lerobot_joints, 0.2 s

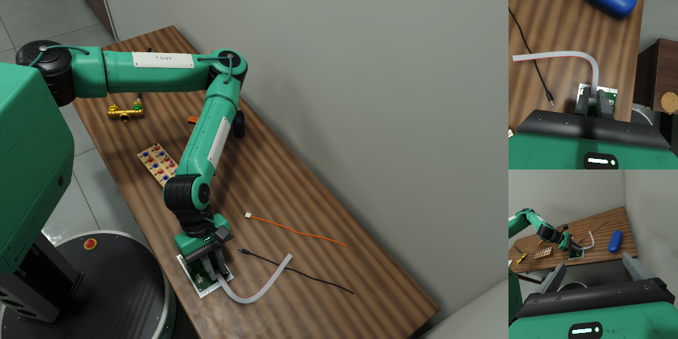R joints 18 57 23 126 -72 87 -4, 454 -336 297, 43 74 -51, 78 -59 -20, 110. L joints 76 32 -91 123 -126 70 50, 497 1 37, 34 -34 -88, -71 -71 0, 16. Torso joints 513. Camera 619 -308 834, -9 60 -79, 98 19 3
{"right_j1.pos": 17.8, "right_j2.pos": 56.6, "right_j3.pos": 23.3, "right_j4.pos": 125.8, "right_j5.pos": -72.3, "right_j6.pos": 86.7, "right_j7.pos": -4.3, "right_grip.pos": 100, "left_j1.pos": 76.3, "left_j2.pos": 31.7, "left_j3.pos": -90.9, "left_j4.pos": 122.6, "left_j5.pos": -126.1, "left_j6.pos": 69.8, "left_j7.pos": 50.1, "left_grip.pos": 15, "t1.pos": 512.6}

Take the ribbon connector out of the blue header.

{"right_j1.pos": 17.8, "right_j2.pos": 56.6, "right_j3.pos": 23.4, "right_j4.pos": 125.9, "right_j5.pos": -72.3, "right_j6.pos": 86.7, "right_j7.pos": -4.3, "right_grip.pos": 100, "left_j1.pos": 76.5, "left_j2.pos": 31.7, "left_j3.pos": -90.6, "left_j4.pos": 122.9, "left_j5.pos": -125.8, "left_j6.pos": 70.1, "left_j7.pos": 50.2, "left_grip.pos": 0, "t1.pos": 512.7}
